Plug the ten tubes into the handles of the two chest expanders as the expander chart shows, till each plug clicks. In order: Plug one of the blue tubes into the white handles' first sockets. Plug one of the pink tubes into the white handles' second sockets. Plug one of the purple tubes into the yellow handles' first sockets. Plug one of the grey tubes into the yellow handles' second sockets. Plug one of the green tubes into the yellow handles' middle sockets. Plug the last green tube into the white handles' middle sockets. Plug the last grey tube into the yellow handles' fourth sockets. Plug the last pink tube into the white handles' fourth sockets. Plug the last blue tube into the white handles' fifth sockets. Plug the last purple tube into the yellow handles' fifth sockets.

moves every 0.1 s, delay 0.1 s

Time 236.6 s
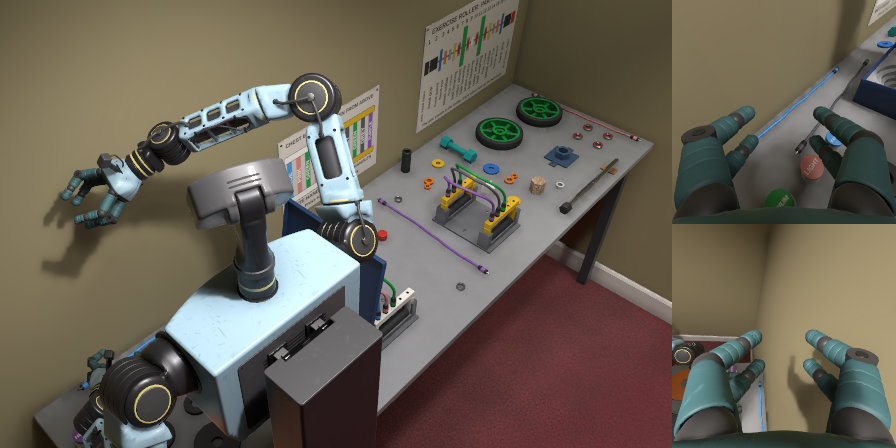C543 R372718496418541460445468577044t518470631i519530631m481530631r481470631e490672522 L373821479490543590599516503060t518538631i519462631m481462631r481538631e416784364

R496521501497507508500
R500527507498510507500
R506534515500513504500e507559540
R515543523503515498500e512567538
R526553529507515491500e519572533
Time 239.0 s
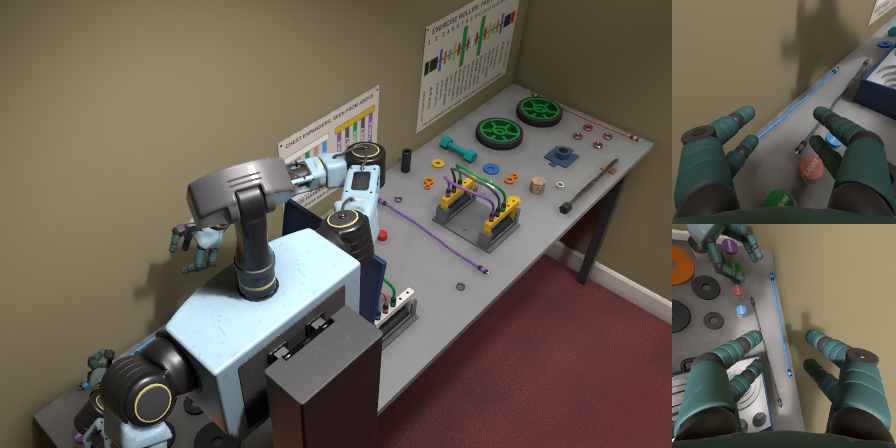C543 R413775519443582495446466577044t518470631i519530631m481530631r481470631e516732547 L373821479490543590599516503060t518538631i519462631m481462631r481538631e416784364

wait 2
R500503501t500494500i500506500m500506500r500494500 L501500500499501500500t500504500i500495500m500495500r500505500
R499507503 L501501502497503500500
R498515508 L501502506493506499500i500496500r500504500
R498522513 L501503509490508499500
R497528517 L501505511487511499500
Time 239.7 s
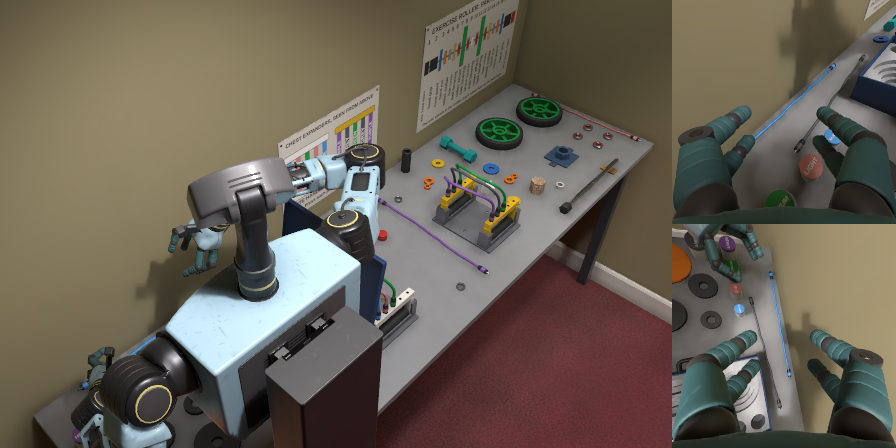C543 R412777520442582495446466577055t518464631i519535631m481535631r481465631e516733547 L373821480493546588599516499068t518542631i519458631m481458631r481542631e414785365

R496533520501500500500i500501500 L502506513485512498500
R496535521 L502506513483513498500
R496536522 L502506513483514498500
R496536522 L501505513483514498500
R496536522 L501505514483514498500
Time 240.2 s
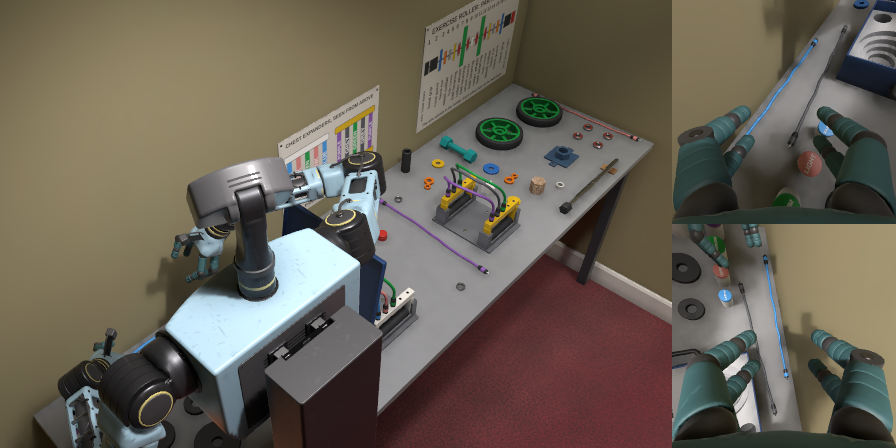C543 R409793530443582495445466577056t518464631i519536631m481536631r481464631e516738546 L374825486512567574597510476068t518542631i519457631m481458631r481542631e403786375

R498536522501500499500 L502506514483513499500
R501536523501499498500 L502507513483512500500
R508536525501498494500 L502508512483510502500
R515536528501497491500e491502501 L501510510483508504500
R523536530502496486500e491501501 L501512508483506507500
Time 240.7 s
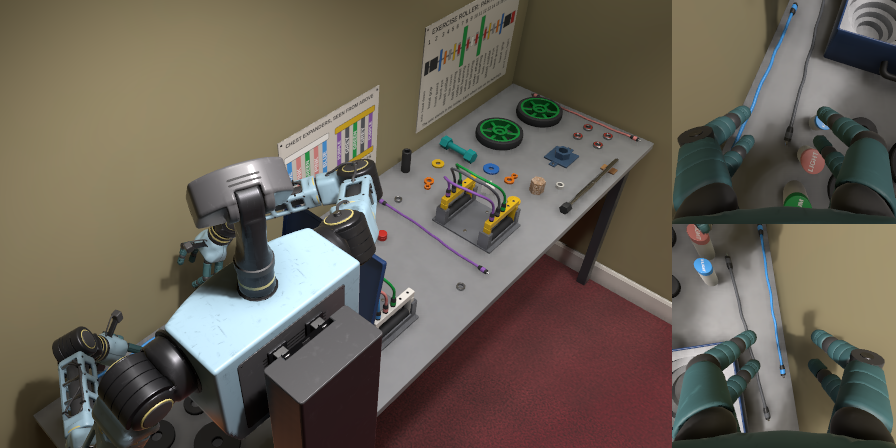C543 R409808539445584495443468576056t518464631i519536631m481536631r481464631e513743546 L375828491523581553591501459068t518542631i519457631m481458631r481542631e391785391

R528536532503495483500e489502501 L501514507483505508500
R531537533503494481500e487505500 L500514507484504510500
R533537534502494481500e484506500 L500515507484503510500
R533537534502494480500 L500515507484503511500
R533537533503494480500 L500515506484503510500
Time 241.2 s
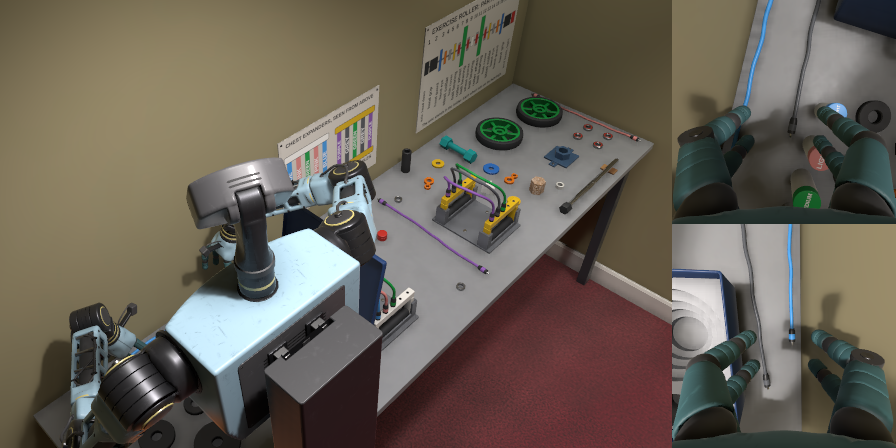C543 R423827556470595494430482569056t518464631i519536631m481536631r481464631e509744546 L375836495515595526588499452068t518542631i519457631m481458631r481542631e387782405

R530534530503495482500 L500513505485503510500
R526530526503495484500 L500512505487502509500
R520522519502496488500 L501509503490502507500
R514514512502498491500 L501505502494501504500
R507507506 L500502500497501502500
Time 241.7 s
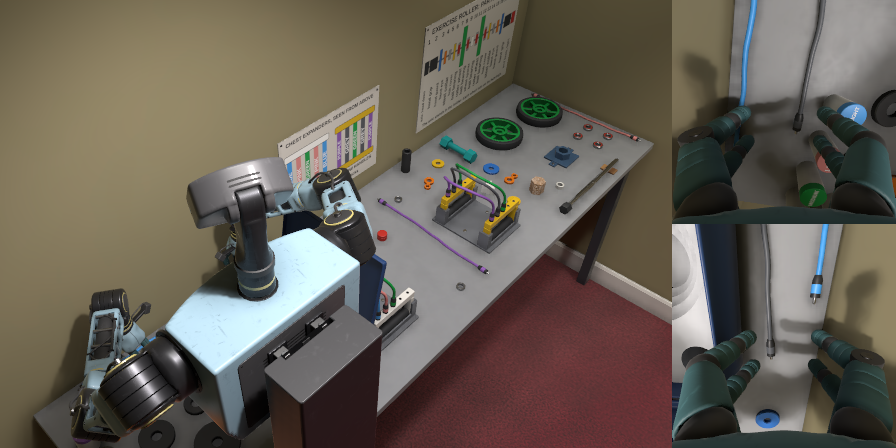C543 R434840568493600495423497563056t518464631i519536631m481536631r481464631e500748544 L374842497504600507586500449068t518542631i519457631m481458631r481542631e388779418

hold
hold
hold
R501505498t500501500i500498500m500498500r500502500 L500505499t500504500i500497500m500497500r500503500
R501512498i500499500m500499500r500500501 L500512500500499500500
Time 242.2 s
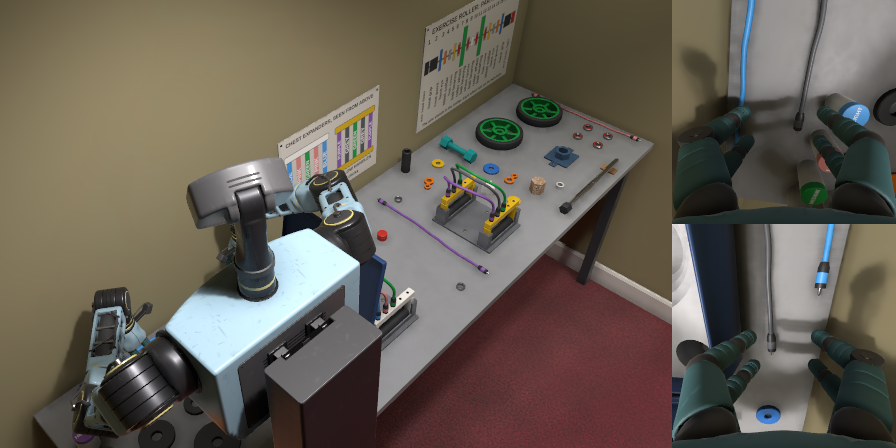C543 R436842570497600497422500563056t518464631i519536631m481536631r481464631e498749544 L374842497502600504585500448068t518542631i519457631m481458631r481542631e388778420

R501522498 L500522500
R501528498500501500500 L499528501t500501500
R501528497 L499528500
R500523497 L500523500501499501500
R500514498 L500514499
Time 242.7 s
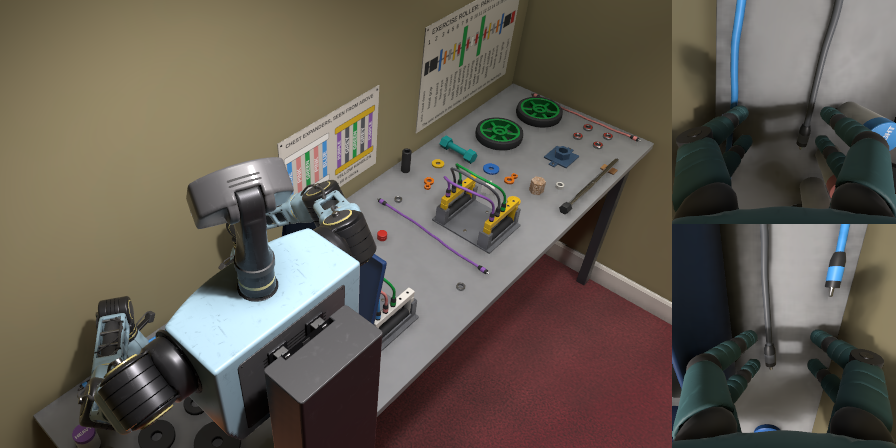C543 R436853569497600496423501564055t518465631i519535631m481535631r481464632e494755541 L374853498503600503586499449075t518546631i519455631m481455631r481545631e391778424

R500507498 L501507499
L500502498500500500500
hold
hold
Rt500506500i500494500m500494500r500506500 Lt500494500i500506500m500506500r500494500
